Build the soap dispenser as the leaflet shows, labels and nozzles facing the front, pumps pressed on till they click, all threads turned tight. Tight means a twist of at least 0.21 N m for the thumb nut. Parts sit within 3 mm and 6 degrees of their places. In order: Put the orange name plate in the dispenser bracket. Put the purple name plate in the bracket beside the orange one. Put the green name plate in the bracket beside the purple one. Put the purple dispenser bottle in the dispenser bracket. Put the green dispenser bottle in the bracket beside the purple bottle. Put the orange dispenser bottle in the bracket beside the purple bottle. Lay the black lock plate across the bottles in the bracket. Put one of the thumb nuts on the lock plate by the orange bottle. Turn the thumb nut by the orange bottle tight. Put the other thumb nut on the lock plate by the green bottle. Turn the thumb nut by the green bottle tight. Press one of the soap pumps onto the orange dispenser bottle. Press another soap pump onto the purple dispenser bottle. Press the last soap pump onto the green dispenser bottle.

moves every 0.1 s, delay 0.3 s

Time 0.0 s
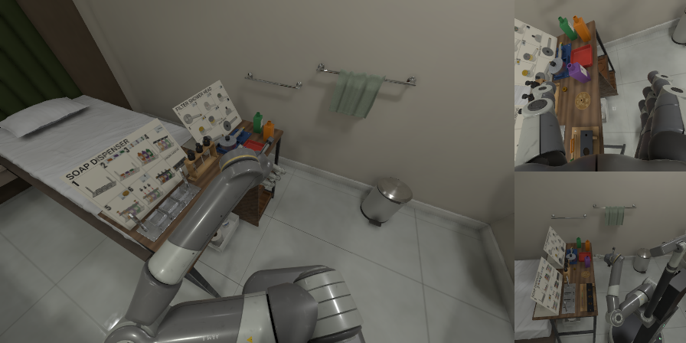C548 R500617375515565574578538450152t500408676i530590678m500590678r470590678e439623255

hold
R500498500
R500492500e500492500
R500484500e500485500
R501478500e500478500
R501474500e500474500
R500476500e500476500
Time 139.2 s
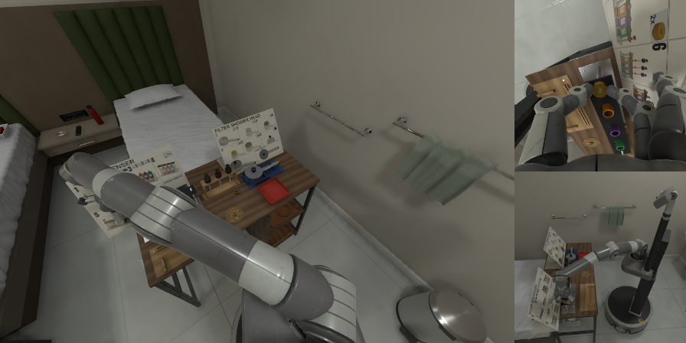C548 R365667348500600501494499600021t500476675i530596676m500521677r470595676e451583300

R501499500500510500500
hold
Rt500509497m500487495
hold
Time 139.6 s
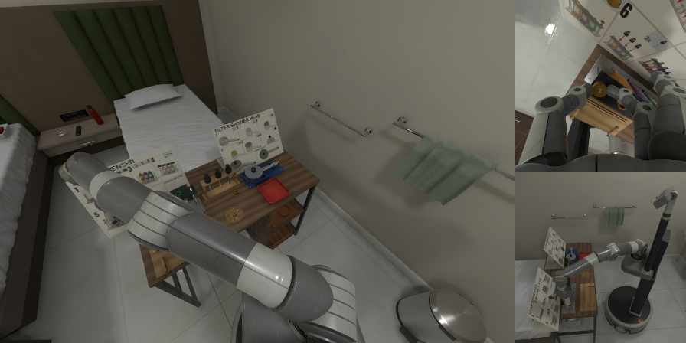C548 R365667349500600501540499592021t500476675i530594676m500521677r470595676e450584299

Rm500488496
Rt500504499m500494498
R501498500t500501500m500499500
R501497500500489500500t500498500m500501500
R500497500500468500500t500497500m500502500
R500498501500454500500t500496500m500503500
R500499500500450500500m500503500
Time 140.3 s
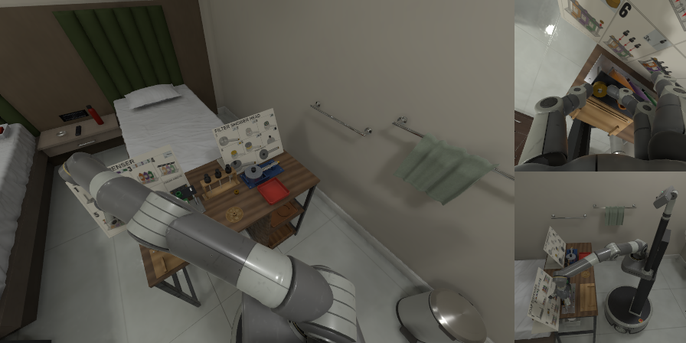C548 R365667349500600501538499593024t500475676i530594676m500522678r470595676e450584299

R500500500500449500500t500498499
R500499500500449500500t500499500i500509496m500502500r500509496
R500500499500450499500t500499500i500519490m500502500r500517491
R500500499500450499500i500523486m500502500r500521487
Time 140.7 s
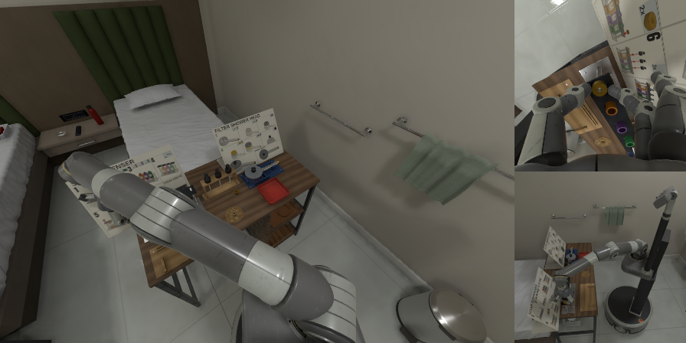C548 R365667349500600501480499598030t500472676i530595676m500525678r470595676e451583301

R500500499500449500500i500519487r500518487
R500499500500449500500r500512491
R501500500500450499500i500507494r500509493
R500501499500450499500t500499500
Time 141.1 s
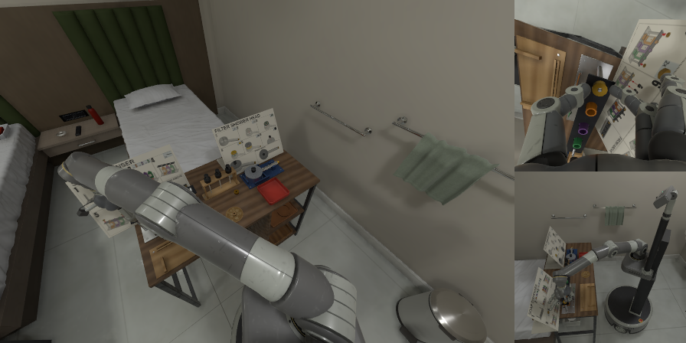C548 R365667348500600501416500555033t500471676i530611668m500527678r470610669e452583304

R501500499500450500500i500502498
R501499500500450500500i500503497r500501499
R501499500501450500500t500505500m500495500
R500501500501449500500t500505500
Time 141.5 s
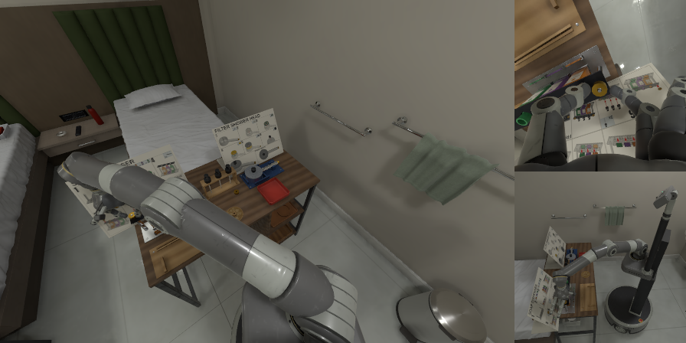C548 R365667348500600500402500479034t500470676i530622660m500528678r470624658e454583307

R500501499500460499500m500495500
R501502500500481499500t500501500m500499500
R500502500500507500500t500504498i500502498m500493497r500500499
R500500499500533501500t500510497i500498501m500484494r500497503
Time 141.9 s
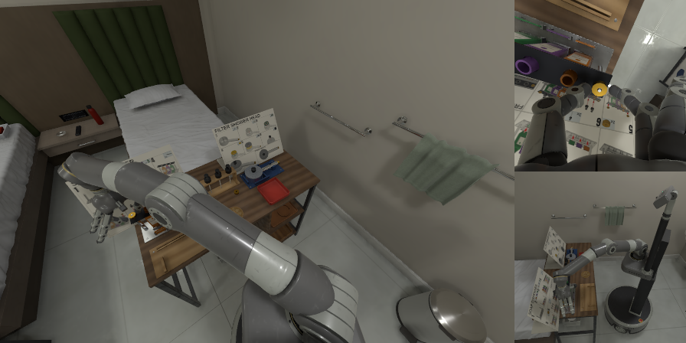C548 R365667348499600501445500416029t500473676i530621660m500525678r470623659e455582309

R500499500500548501500t500515494i500494504m500477490r500493506
R500499500500551500500t500517494i500493505m500476490r500492506
R500499500500551500500i500495504r500492506
R500499500500551501500t500517494i500498501m500476490r500493505
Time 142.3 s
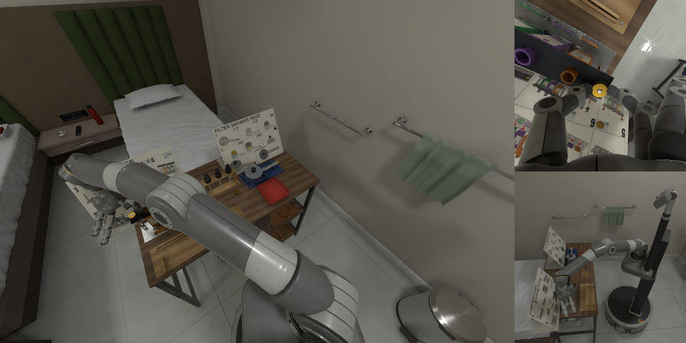C548 R365667348500600501440500420023t500475675i530620662m500521677r470620661e455582309

R500498500500551501500t500516494r500493505
R500498501500550501500i500499500m500477491r500494504
R500499501500550501500t500515495i500495503m500478491
R501499500500551501500i500493504m500479492r500499500
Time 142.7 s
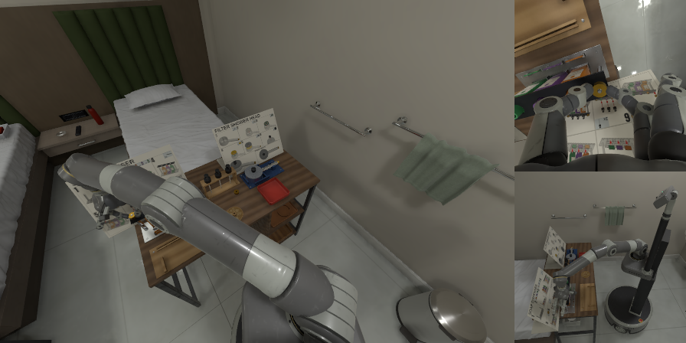C548 R365668348500600501401500486021t500476675i530609670m500520677r470612668e454582307

R501499500499551500500t500514495i500493504r500499500
R501499501499550500500m500479492r500498501e495504492
R501499501500550500500t500512496i500496502m500480493r500495503
R501499500500551500500m500481493r500495503
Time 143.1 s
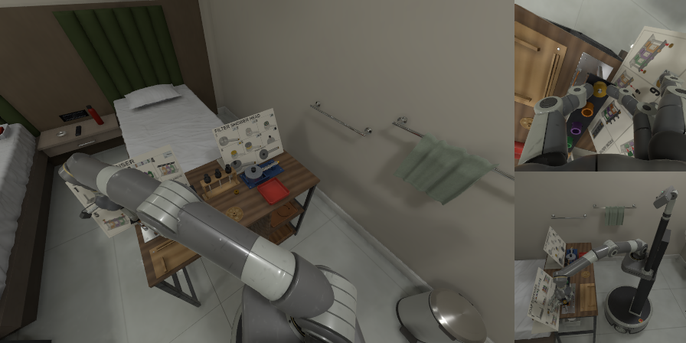C548 R365667348500600501420499560021t500476675i530605672m500520677r470606672e453582304

R501499500500551501500t500511496i500497501m500482493
R501499500500550501500i500497501m500483493
R501498500500539500500t500506498i500499500m500491497r500500499
R501498500500519500500t500501500i500502499m500499500r500501499
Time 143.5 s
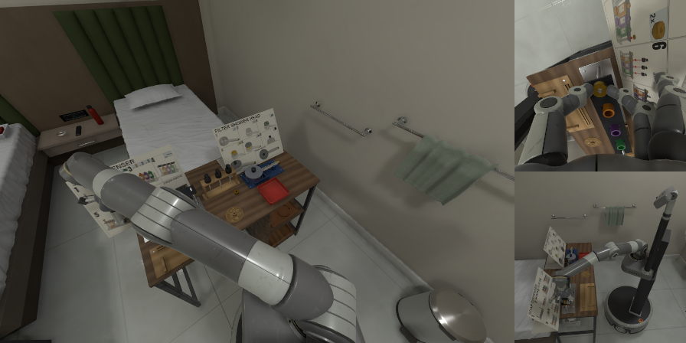C548 R365667349500600500486500599021t500476675i530600674m500521677r470602674e451584301

R501497500500493500500t500499500m500501500
R500496500500468500500t500498500m500503500
R500498501500454500500t500496500i500501500m500503500
R500500500500449500500m500503500
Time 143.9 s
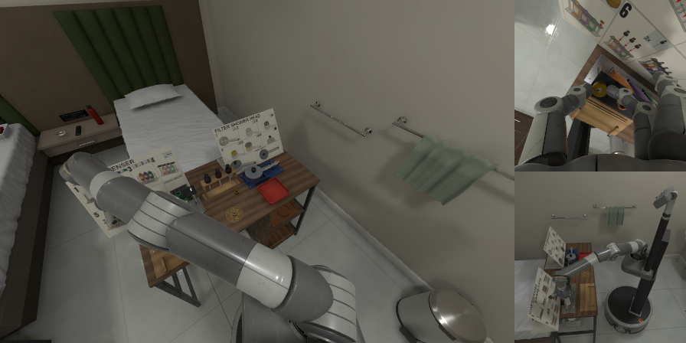C548 R365667349500600500540500592023t500475675i530598675m500521678r470600674e450584299

R500500499500449500500t500497500
R500499499500449500500t500499500i500505497m500502500r500506497
R500499500501449499500i500515491m500502500r500514491
R500500500501450499500t500499500i500516490m500502500r500516489
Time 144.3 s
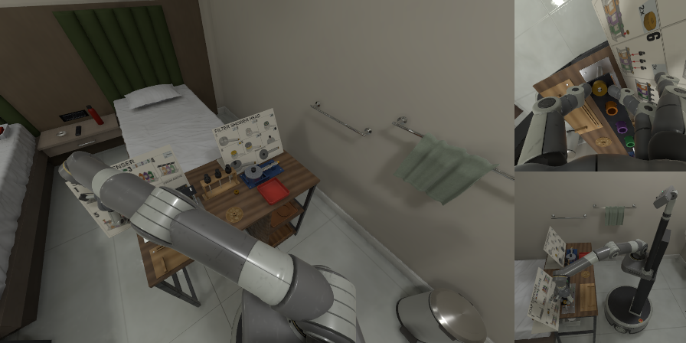C548 R365667349500600500480500598029t500472676i530600674m500525678r470601673e451583301

R500501499500450499500i500514490r500514490
R501500499500449500500i500508493m500501500r500511492
R501500500500449500500i500508493r500507494
R500499499500450499500i500507494
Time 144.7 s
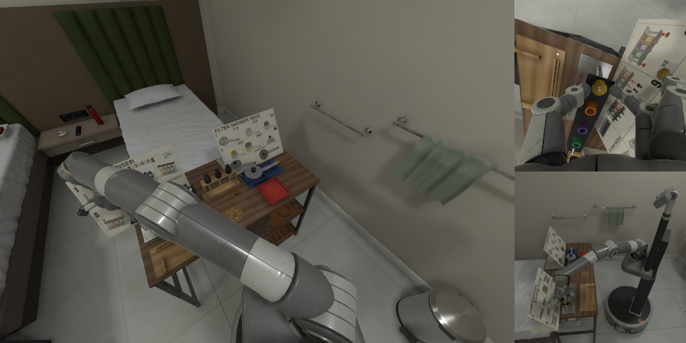C548 R365666349500600501416499555033t500471676i530612667m500527678r470613666e452582304

R500500500500450499500r500503497
R500500500500450500500r500505496
R501500499500449500500t500505500m500495500r500504497
R501500499500449499500
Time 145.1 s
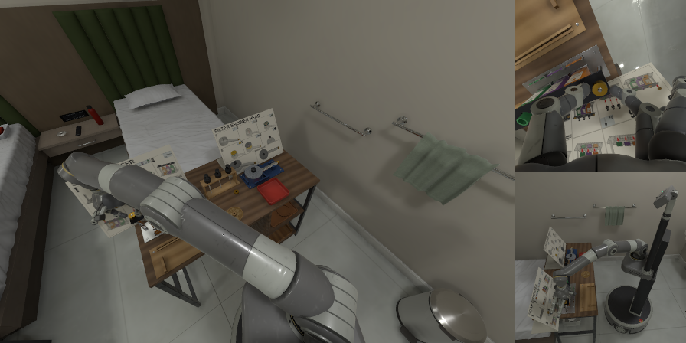C548 R365666348500600501402500480034t500470676i530622659m500528678r470621660e454582307

R500501499500461499500m500495500
R500502500500482500500t500501499m500498499
R500502500500507500500t500507497i500496503m500489496r500498501
R500501500500532500500t500513495i500493506m500480492r500495504
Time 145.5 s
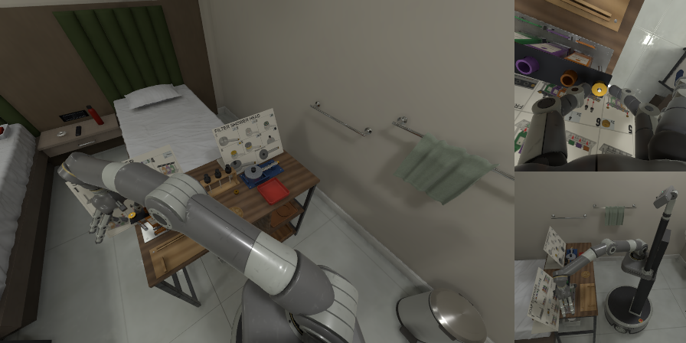C548 R365667348500600501445500416029t500473676i530624657m500525678r470625657e455582309

R500500500500547500500t500518493i500492506m500473488r500492506
R500499500500551501500t500518493i500492506m500474488r500493505
R500499500500551501500t500519493i500492506m500473488r500495503
R500499500500551501500i500492505r500498501
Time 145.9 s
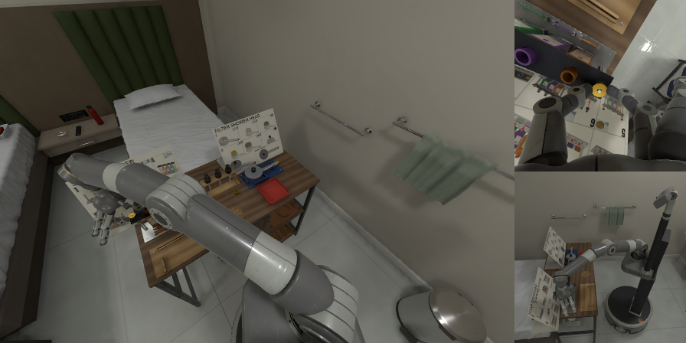C548 R365667348500600501440501420022t500475675i530621660m500520677r470619662e455583309

R500499500500551500500i500492505r500501499
R500499500500551500500i500492505r500503498
R500499501500550501500t500517494i500492505m500474489
R501499501500550501500i500492505m500475489
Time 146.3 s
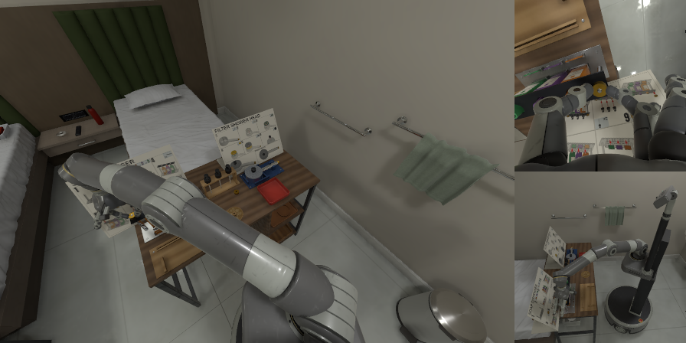C548 R365667348500600501401500486021t500476675i530611667m500520676r470605672e454582307

R501499500500551501500i500491504
R501499500500551501500
R501499500500551501500t500516495i500495502m500476490e495501491
R501499500500550500500t500515495
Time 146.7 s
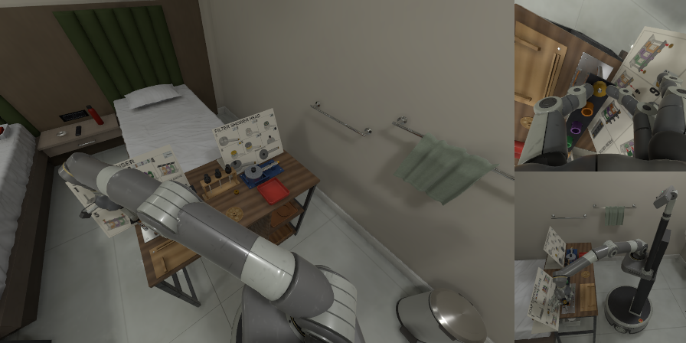C548 R365667349500600501420500560021t500476675i530602673m500520677r470604673e452583304

R501499500500550500500m500477491
R501500500500551501500t500514495m500477491r500503498
R501499500500539501500t500513495m500479491
R501499500500518500500t500513496m500480492
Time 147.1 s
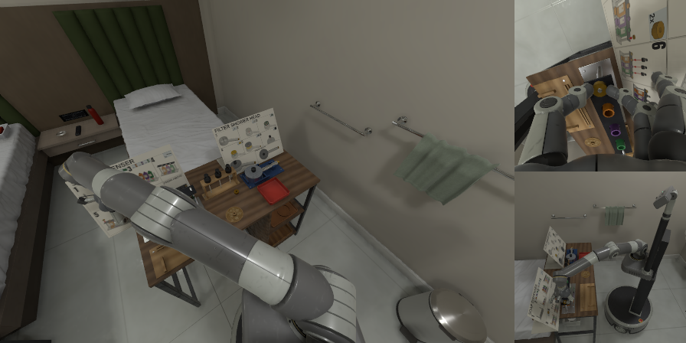C548 R365667349500600501485499599021t500476675i530595676m500521677r470605672e451583301

Rt500512496
hold
Rt500512496m500481493
Rt500506498m500490497r500502499
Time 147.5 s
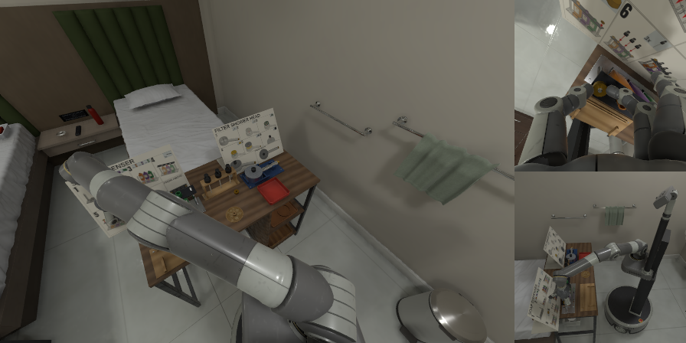C548 R365667349500600500540500592021t500476675i530594676m500521677r470604673e450583299

R501498500500501500500t500501500m500499500r500501500
R501498500500490500500t500498500m500501500
R500498500500468500500t500497500m500502500
R500498500500454500500t500496500m500503500
R500499500501450500500i500502499m500504500r500502499
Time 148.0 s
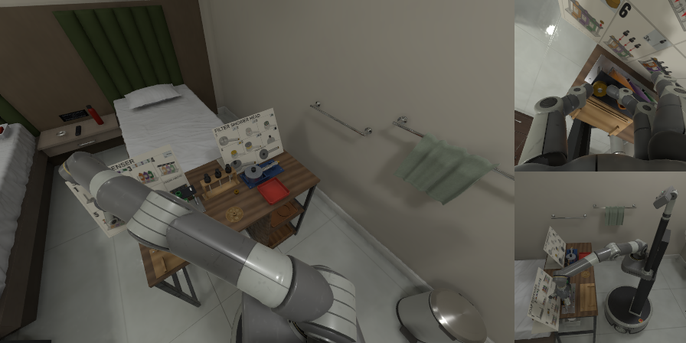C548 R365667349500600500540500592023t500475675i530594676m500521678r470605672e450583299

R500499500501450500500
R500499500500450499500i500512494r500509494
R500500500500450499500t500499500i500517491m500502500r500509494
R500501500500450499500i500517490r500508494
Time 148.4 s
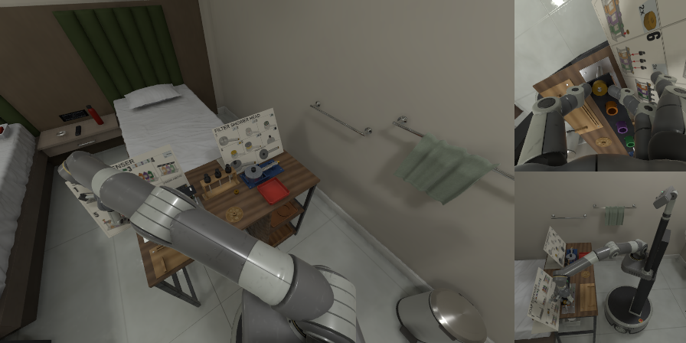C548 R365666349499600501480499598030t500472675i530595676m500525678r470604673e451582301

R500500499500450500500i500516489r500506495
R500500499500450500500t500499500i500513490r500505496
R501499500500450499500i500510492r500507495
R500499499500450499500r500514489
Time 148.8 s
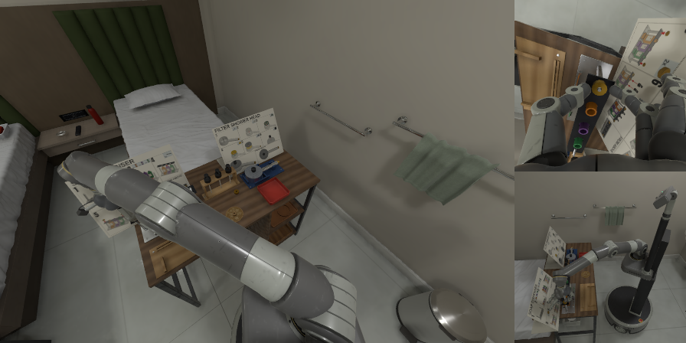C548 R365666349500600501417499556033t500471676i530610668m500527678r470612667e453582304

R500500499500451500500r500511491
R501500500500451500500r500505495
R501500500500450500500t500502500i500501499m500498500r500502498
R501501499500450500500t500504500m500495500
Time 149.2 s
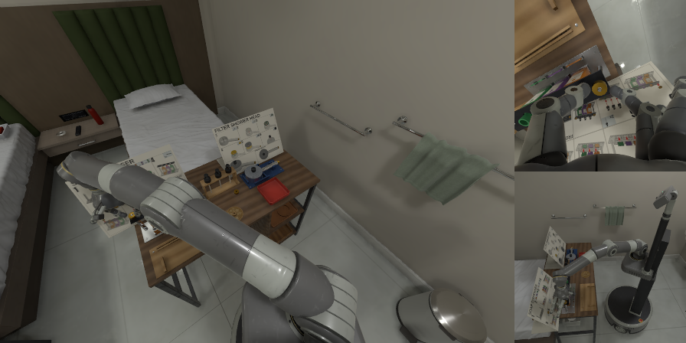C548 R365666348500600500402500482034t500470676i530623658m500528678r470618663e454582307

R500501499501451499500
R500501500501465499500t500504500m500496500
R500502500500486500500i500500501m500496499
R500501500500512500500t500509497i500495504m500486495r500495504
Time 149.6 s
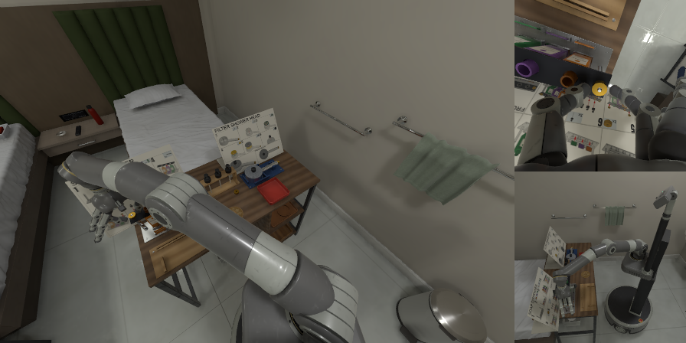C548 R365666348499600500442500419031t500471676i530624657m500526678r470624657e455582309

R500500500500536500500t500515495i500493506m500478491r500493506
R500500500500548501500t500514495i500490509r500493506
R500499500500551501500t500514495i500493505r500492506
R500499500500550500500t500513496i500495504m500482493r500492506
